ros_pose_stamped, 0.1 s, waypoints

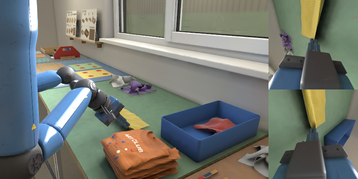R 411 -40 818, 67 0 -75, 75 0 67, 2. L 410 189 818, 67 0 -75, -75 0 -67, 2. Base. Camera 41 -688 1209, 51 80 -32, 84 -54 0
right_pose: {position: {x: 0.4106, y: -0.0399, z: 0.8184}, orientation: {x: 0.660, y: 0.661, z: 0.253, w: 0.252}}
right_gripper: {position: 0.0017}
left_pose: {position: {x: 0.4104, y: 0.1892, z: 0.8177}, orientation: {x: -0.660, y: 0.661, z: -0.252, w: 0.253}}
left_gripper: {position: 0.0024}
base: {forward: 0.0000, left: 0.0000, turn_left: 0.000}

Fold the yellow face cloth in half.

right_pose: {position: {x: 0.4007, y: -0.0402, z: 0.8097}, orientation: {x: 0.660, y: 0.661, z: 0.252, w: 0.252}}
right_gripper: {position: 0.0014}
left_pose: {position: {x: 0.4005, y: 0.1887, z: 0.8143}, orientation: {x: -0.660, y: 0.661, z: -0.252, w: 0.253}}
left_gripper: {position: 0.0017}
base: {forward: -0.0002, left: -0.0003, turn_left: 0.000}
